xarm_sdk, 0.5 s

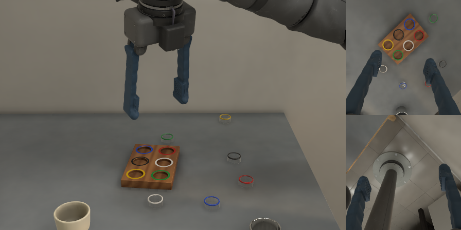R 492 0 311, 0 0 -100, 46 -89 0, 124. L 504 443 152, 22 -2 -98, 13 -99 5, 78. Camera -169 709 457, 83 -36 -42, -40 -91 -1
right.set_servo_cartesian([491.8, -0.4, 311.0, 180.0, -0.1, 27.7])
right.set_gripper_position(850)
left.set_servo_cartesian([504.5, 443.2, 152.1, 176.9, -12.1, 8.2])
left.set_gripper_position(534)

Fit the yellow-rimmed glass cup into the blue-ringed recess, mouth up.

right.set_servo_cartesian([491.9, -0.5, 311.0, 180.0, -0.1, 27.7])
left.set_servo_cartesian([530.1, 407.7, 139.1, 176.7, -15.3, 3.0])
left.set_gripper_position(453)
